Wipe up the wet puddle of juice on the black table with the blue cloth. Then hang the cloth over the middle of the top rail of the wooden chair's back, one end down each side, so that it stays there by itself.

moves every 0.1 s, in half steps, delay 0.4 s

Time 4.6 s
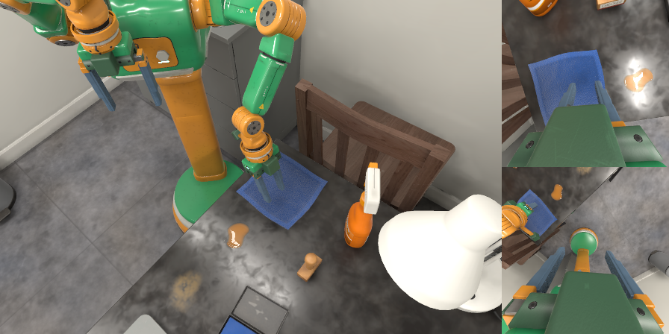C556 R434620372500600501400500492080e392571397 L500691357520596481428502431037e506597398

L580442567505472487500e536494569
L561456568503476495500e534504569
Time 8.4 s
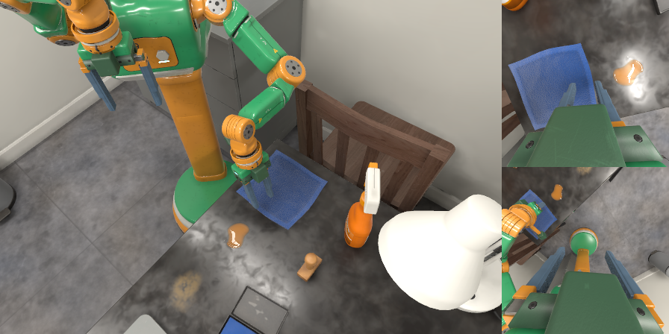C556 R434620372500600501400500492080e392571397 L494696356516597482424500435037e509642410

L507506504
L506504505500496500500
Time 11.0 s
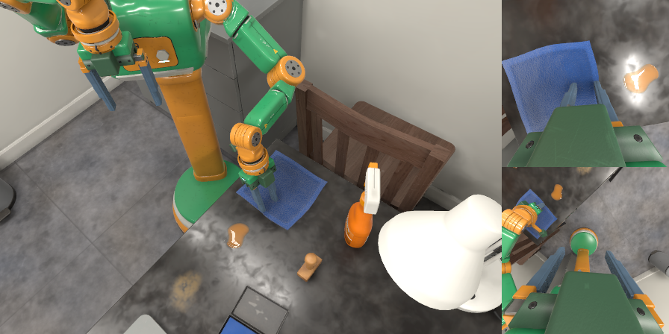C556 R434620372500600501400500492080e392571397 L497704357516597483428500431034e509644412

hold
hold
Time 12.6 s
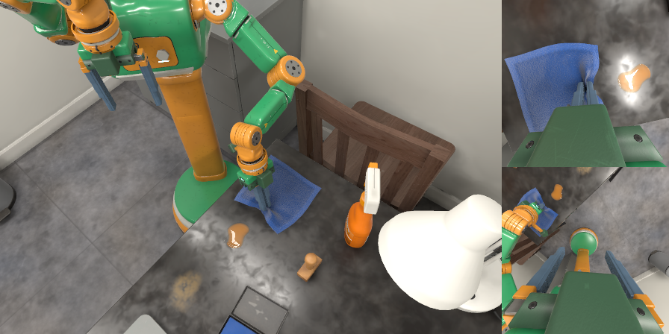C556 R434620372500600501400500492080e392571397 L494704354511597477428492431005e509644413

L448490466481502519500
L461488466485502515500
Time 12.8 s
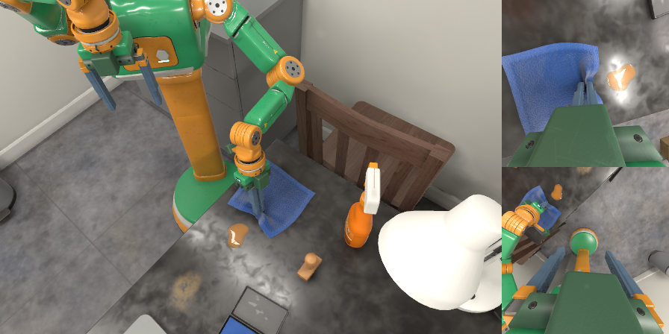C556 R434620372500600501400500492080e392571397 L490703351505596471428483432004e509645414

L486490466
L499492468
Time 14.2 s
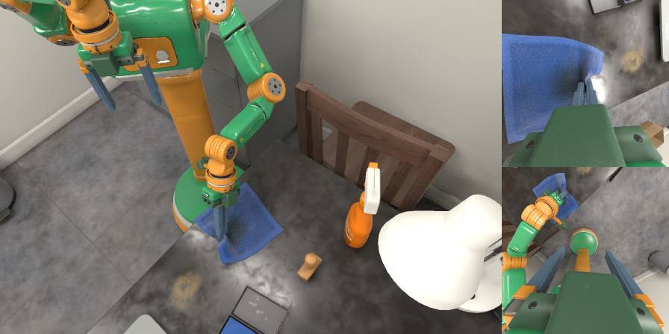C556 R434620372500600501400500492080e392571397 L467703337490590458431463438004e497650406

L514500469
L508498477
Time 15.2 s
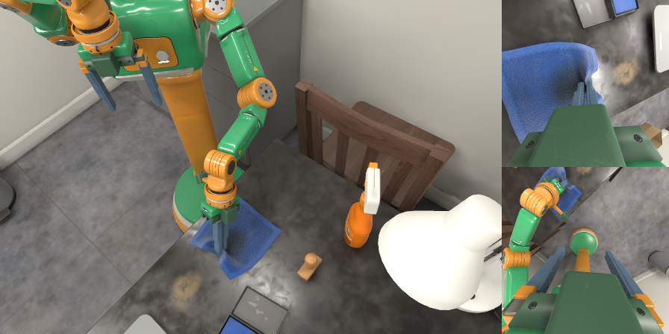C556 R434620372500600501400500492080e392571397 L466703328489590458431463438004e491647400

L505502487
L516500479
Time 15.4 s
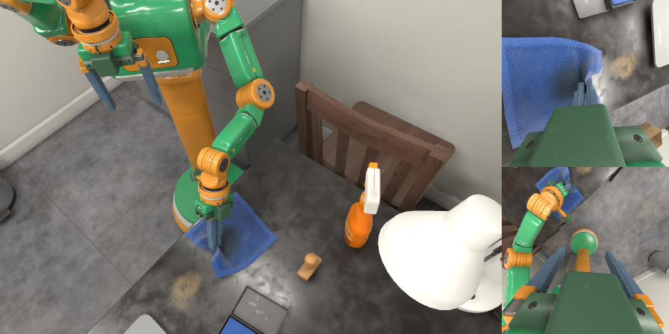C556 R434620372500600501400500492080e392571397 L463704330489590458431463438004e490648401

L524498472498500499500
L523498474
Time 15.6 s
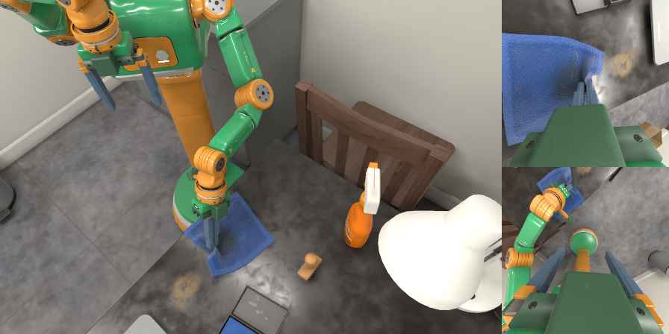C556 R434620372500600501400500492080e392571397 L462704330489590458431463438004e490649401

L517496480
L506496492
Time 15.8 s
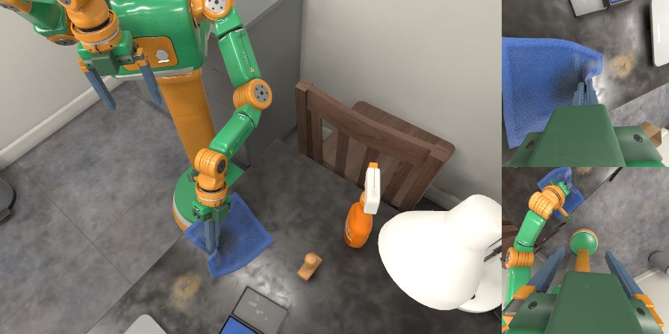C556 R434620372500600501400500492080e392571397 L462704328489590458431463438004e489648400

L493496501
L479500509
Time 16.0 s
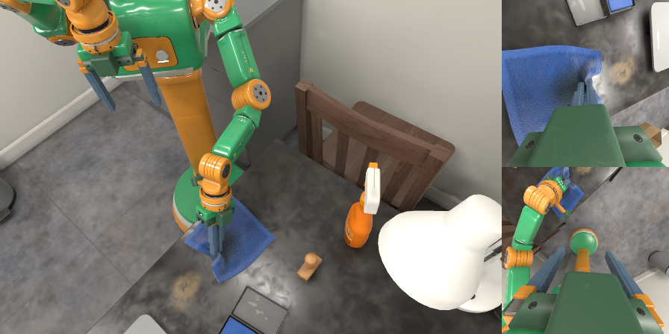C556 R434620371500600501400500492080e392571397 L465704325489590458431463438004e488646398

L470502518
L467502521
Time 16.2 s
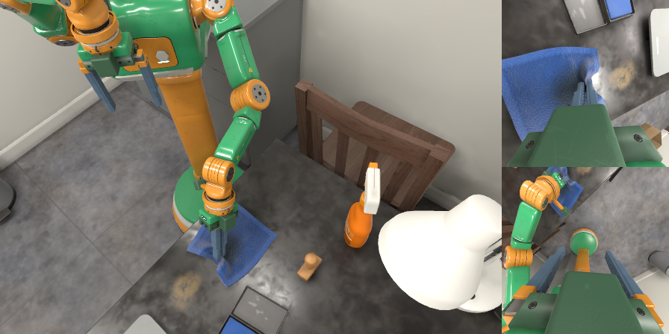C556 R434620371500600501400500492080e392571397 L467703323489590458431463438004e488645397

L469504520
L478504511
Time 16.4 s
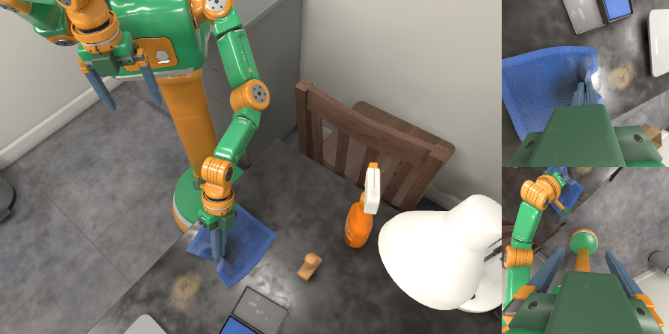C556 R434620372500600501400500492080e392571397 L465703324489590458431463438004e487646397

L490504502
L501502489
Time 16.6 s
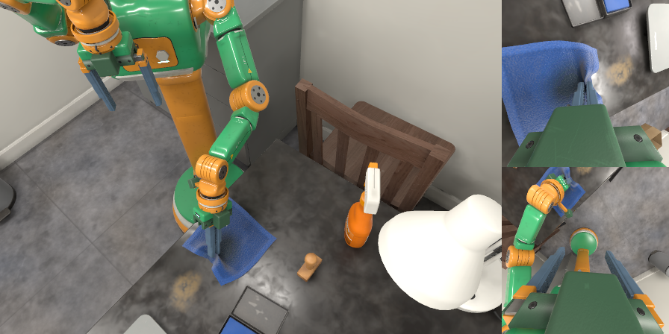C556 R434620372500600501400500492080e392571397 L462704325490590458431463438004e487646397

L513502480
L516500479
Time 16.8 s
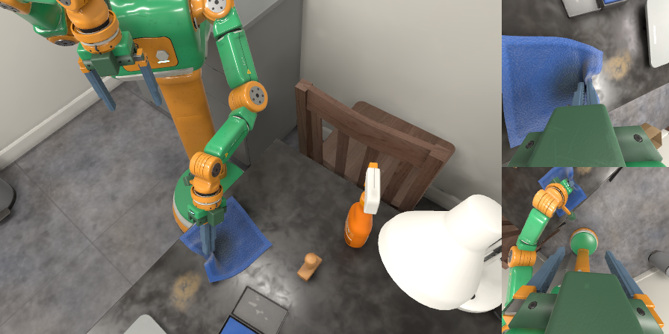C556 R434620372500600501400500492080e392571397 L459704327490590457431463438004e486647398

L510500489
hold
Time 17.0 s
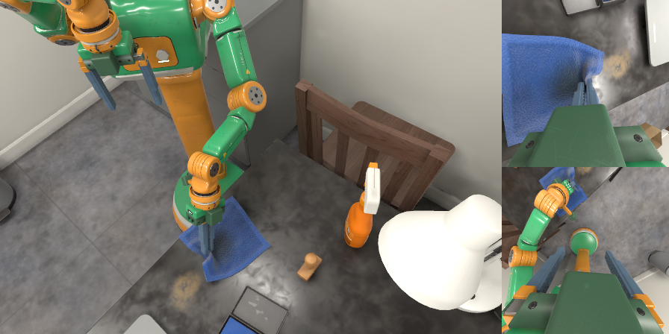C556 R434620372500600501400500492080e392571397 L459704327489590458431463438004e486647398

hold
hold
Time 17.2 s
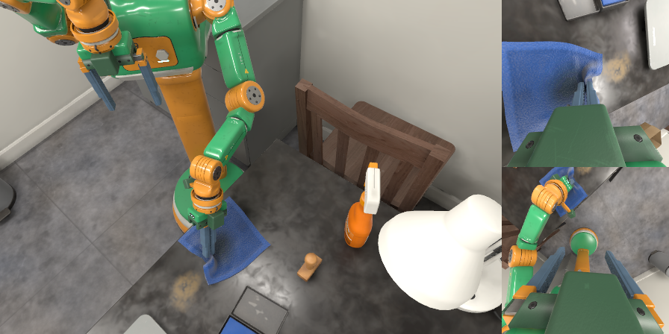C556 R434620372500600501400500492080e392571397 L460704324489590458431463438004e485646397

R499496502 L502498501
R499488502e501490498 L502488501e498486499
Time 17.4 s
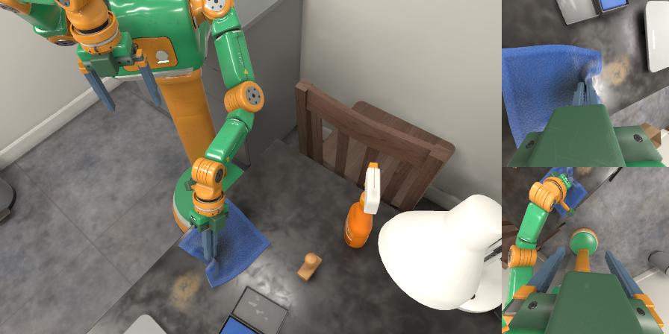C556 R434620371500600501400500492080e392571397 L461704323489590458431463438004e484645396

R498476504e501474498 L499474502e498472499
R498462504e501464498 L498462504e498462499
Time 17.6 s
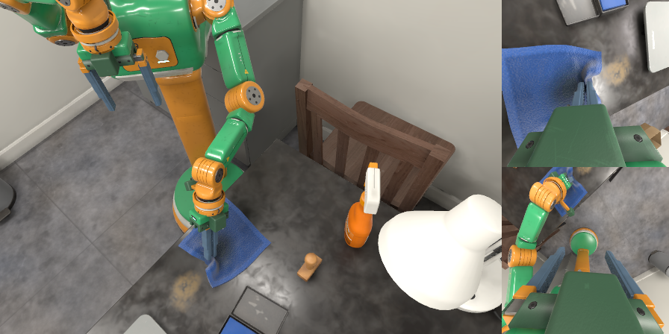C556 R434620372500600501400500492080e392571397 L461704323489590458431463438004e484645396

R498452504e505462498 L498452504e501458498
R498452504e505462498 L498448504e501456498
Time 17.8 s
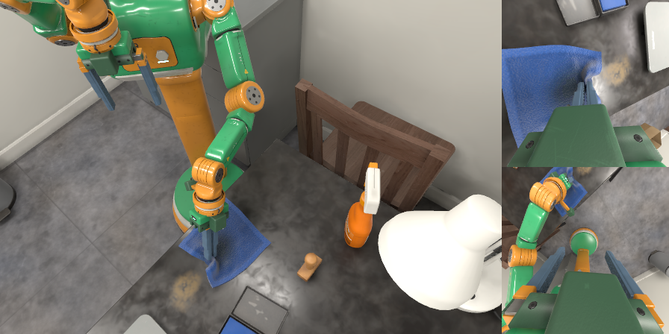C556 R434619371500600501400500492080e392571397 L461703323489590458431463438004e484645396

R496456503e504462497 L499454502e499456497
R497462501e502462496 L499460502e496458498
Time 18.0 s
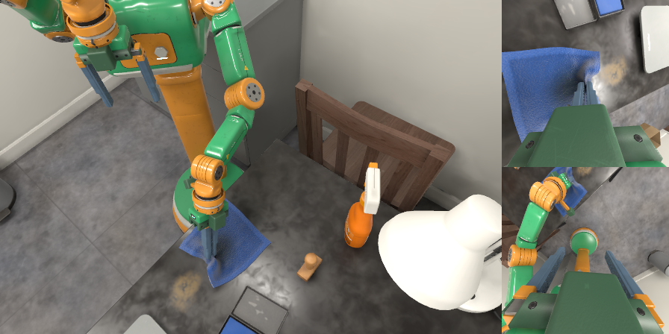C556 R434615371500600501400500492080e392568398 L461700323489590458431463438004e485643396

R499460502e504462497 L496458503e498458499
R498462504e501462498 L496460503e496458498
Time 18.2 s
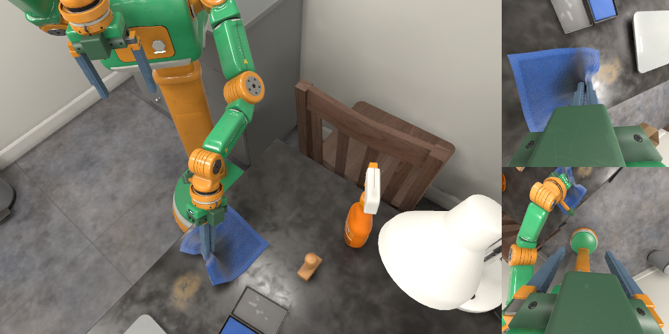C556 R434610372500600501400500492080e392564398 L461694323489590458431463438004e485638396

R498458504e501462498 L499458502e498458499
R498458504e502462496 L498458504e498458499
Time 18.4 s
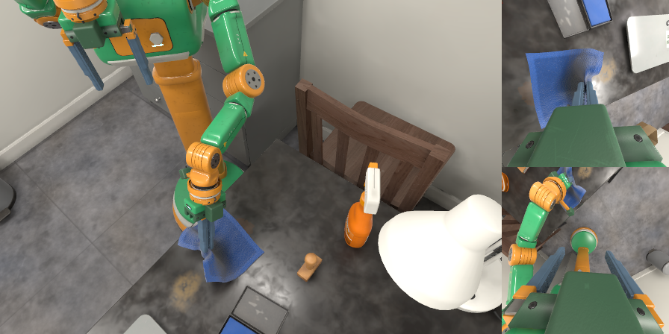C556 R434605372500600501400500492080e392559398 L461690323489590458431463438004e485633396

R498460504e502462496 L498458504e498458499
R496462503e501462498 L498458504e496458498
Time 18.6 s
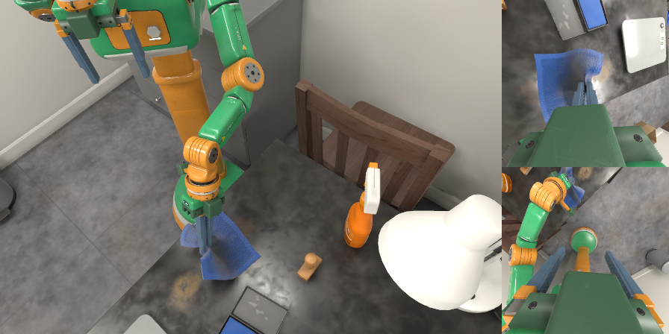C556 R434600371500600501400500492080e392555398 L461685323489590458431463438004e485629396

R496462503e501462498 L499460502e496460498
R498462504e501464498 L499462502e496460498
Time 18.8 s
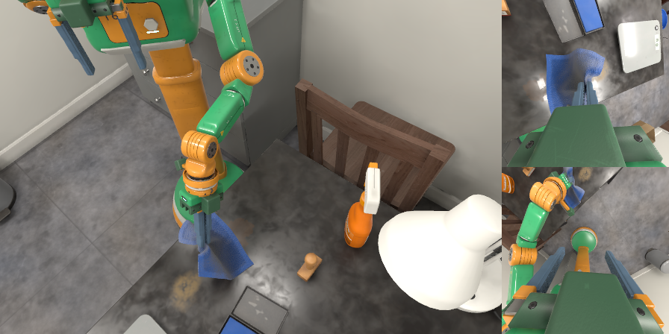C556 R434596372500600501400500492080e392550398 L461680323489590458431463438004e485624396

R499468502e500464496 L498466504e496460498
R499480502e498468495 L498478504e496468500
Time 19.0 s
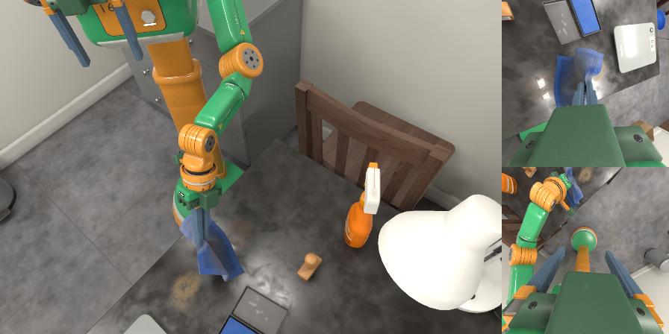C556 R434591372500600501400500492080e392546398 L461676323489590458431463438004e485620396

L498490504
R496498503
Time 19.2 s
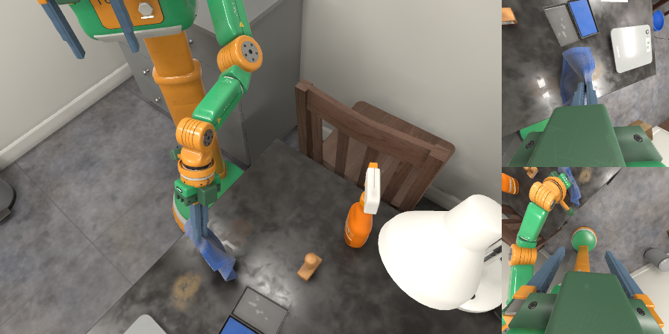C556 R434586372500600501400500492080e392539398 L461671323489590458431463438004e485613396

hold
hold
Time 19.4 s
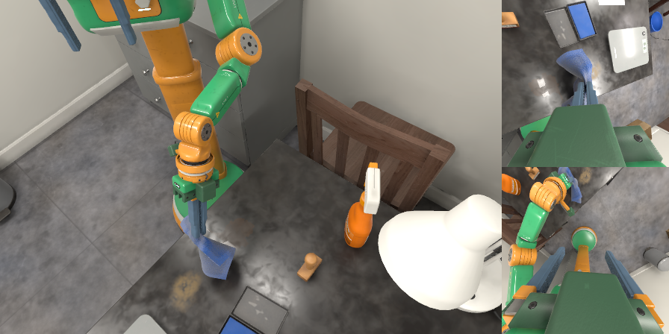C556 R434584371500600501400500492080e392537398 L461668323489590458431463438004e485611396

hold
hold
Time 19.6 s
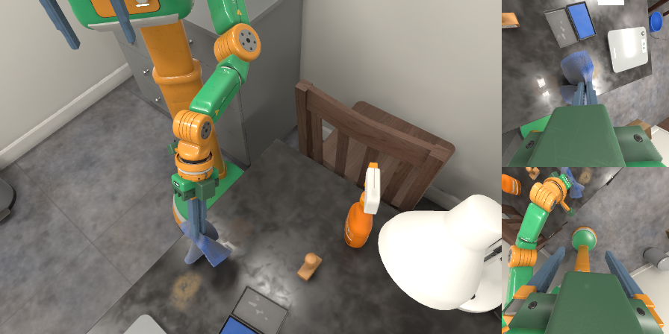C556 R434584372500600501400500492080e392535397 L461668323489590458431463438004e484609396

hold
hold
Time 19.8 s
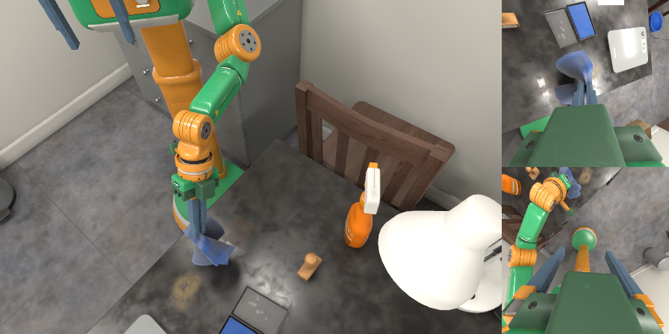C556 R434583371500600501400500492080e392535397 L461668323489590458431463438004e484609396

hold
hold
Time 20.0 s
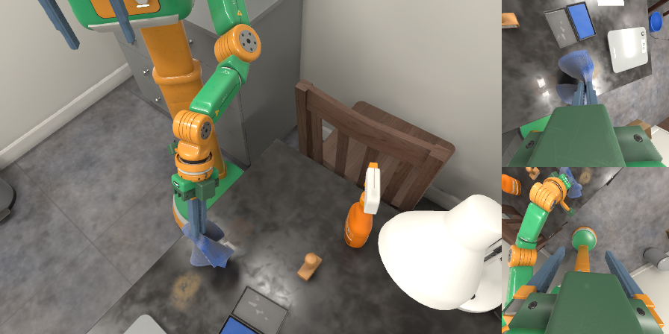C556 R434583371500600501400500492080e392535397 L461668323489590458431463438004e485609396

hold
hold
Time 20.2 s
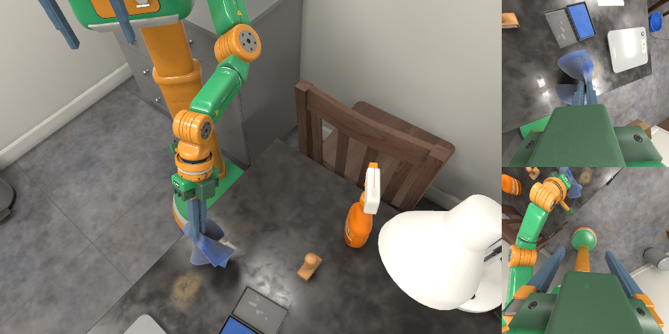C556 R434583371500600501400500492080e392535397 L461668323489590458431463438004e485609396

hold
hold
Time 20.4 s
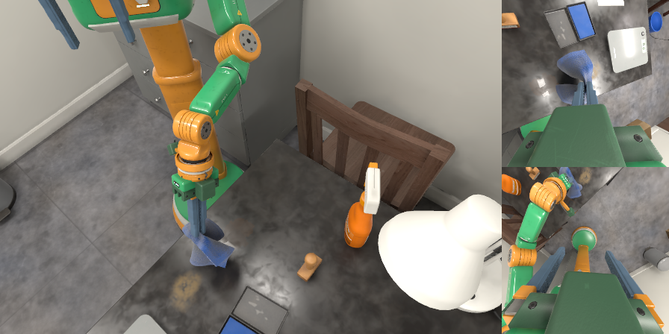C556 R434583371500600501400500492080e392535397 L461668323489590458431463438004e485609396

hold
hold
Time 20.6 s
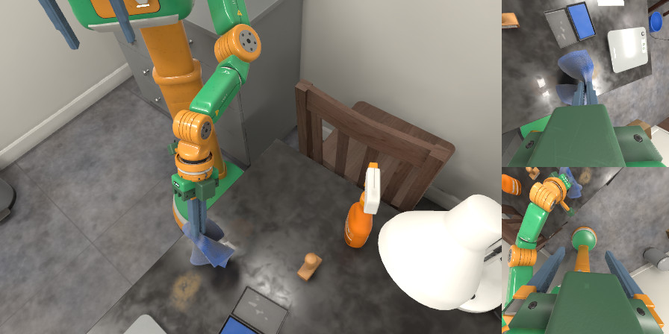C556 R434583371500600501400500492080e392535397 L461668323489590458431463438004e485609396

hold
hold
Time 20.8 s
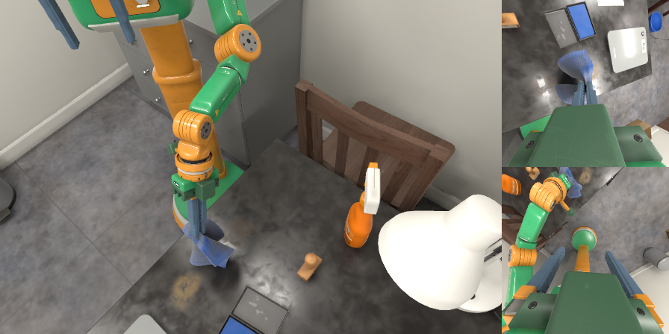C556 R434583371500600501400500492080e392535397 L461668323489590458431463438004e485609396

hold
hold
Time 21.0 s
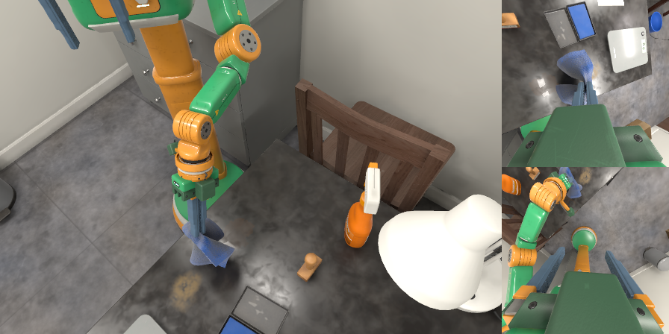C556 R434583371500600501400500492080e392535397 L461668323489590458431463438004e485609396

hold
L511486517503500495500
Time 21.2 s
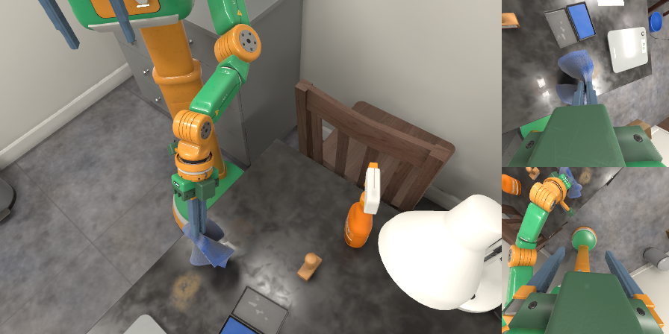C556 R434583371500600501400500492080e392535397 L461668323489590458431463438004e485609396

L527470534507500490500
L542458549515500485500
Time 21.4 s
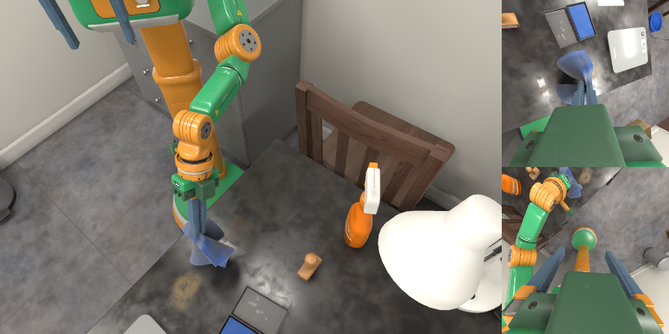C556 R434583371500600501400500492080e392535397 L461668323489590458431463438004e485609396

L557452559519500481500
L569452563522500475500
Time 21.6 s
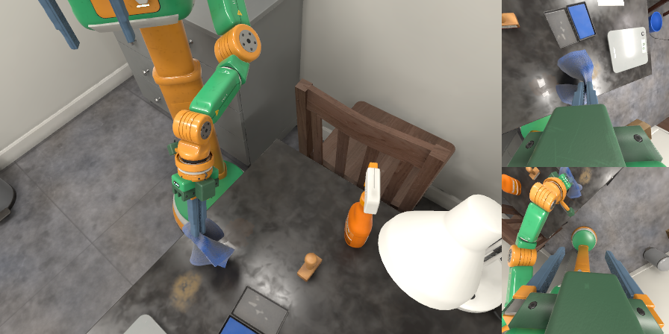C556 R434583371500600501400500492080e392535397 L461667323490590458431463438004e485609396

L574458561523500474500
L578460559526498473500
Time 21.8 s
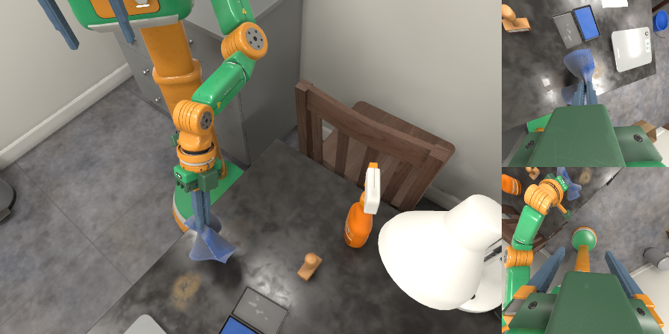C556 R434583371500600501400500492080e392535397 L465663327494592461429468437004e488609397

L577462556526498473500
L577464556525500470500
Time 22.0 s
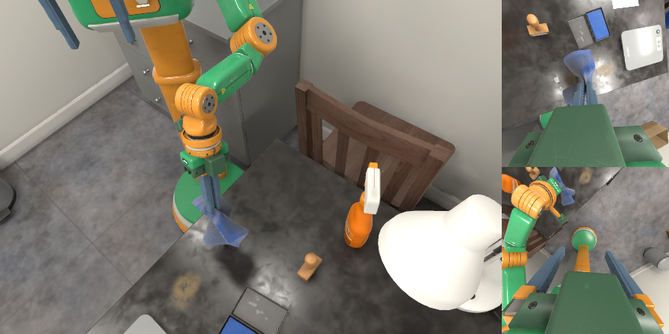C556 R434583372500600501400500492080e392535397 L474656335503595469427481435004e494607398

L577464556524500472500e529462497
L579462557526498473500e535448498
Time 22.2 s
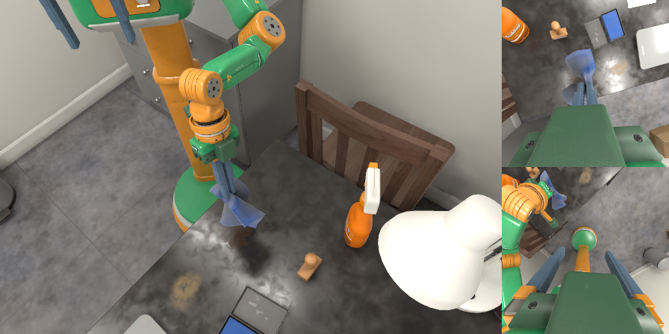C556 R434583372500600501400500492080e392535397 L480653340509596475426490434004e496606399

L579462557526498473500e534444500
L580462558526498473500e531448505
